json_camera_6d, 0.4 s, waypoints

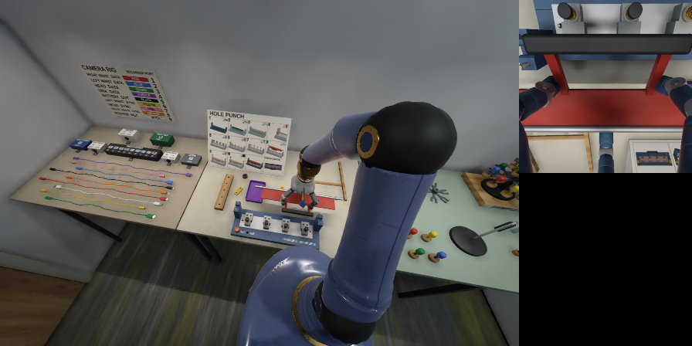R 159 103 754, 0 61 79, -77 -51 39, 93, tips 0 -61 146, 54 33 147, -33 20 146. Base. Camera 790, 0 -62 -79
{"arm": {"position": [0.159, 0.103, 0.754], "rotation": [-0.644, 0.608, -0.465, -0.765, -0.510, 0.393], "gripper": 0.093, "thumb": [0.000, -0.061, 0.146], "index": [0.054, 0.033, 0.147], "middle": [-0.033, 0.020, 0.146]}, "base": [0.000, 0.000, 0.000]}

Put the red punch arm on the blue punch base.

{"arm": {"position": [0.095, 0.145, 0.720], "rotation": [-0.643, 0.604, -0.470, -0.766, -0.507, 0.396], "gripper": 0.078, "thumb": [0.000, -0.043, 0.146], "index": [0.034, 0.021, 0.147], "middle": [-0.014, 0.009, 0.140]}, "base": [0.000, 0.000, 0.000]}
